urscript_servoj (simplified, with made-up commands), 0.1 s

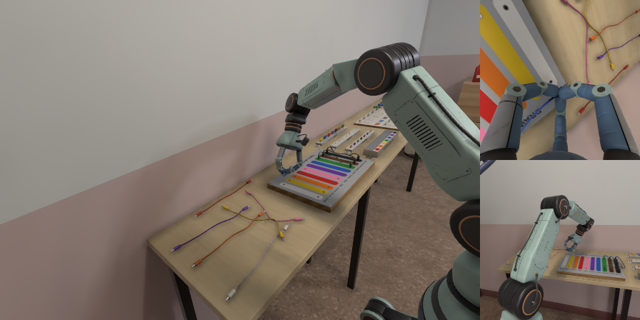R joints 20 27 80 33 80 -66, 507 -55 68, -8 52 -85, 84 50 23, 3, tips 0 -10 134, 6 3 130, -10 7 133. Torso joints 87. Base. Camera 53 584 495, 66 -62 -42, -72 -69 -9
servoj([0.3494, 0.4684, 1.3954, 0.5680, 1.3967, -1.1437])
rq_move(249)
set_thumb([0.000, -0.010, 0.134])
set_index([0.006, 0.003, 0.130])
set_middle([-0.010, 0.007, 0.133])
set_torso([0.087])
set_base([0.000, 0.000, 0.0000])

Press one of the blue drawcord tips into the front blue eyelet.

servoj([0.3921, 0.4275, 1.4577, 0.5911, 1.3600, -0.8867])
rq_move(255)
set_thumb([0.000, -0.003, 0.129])
set_index([0.006, 0.003, 0.131])
set_middle([-0.003, -0.002, 0.126])
set_base([0.000, 0.000, -0.0001])
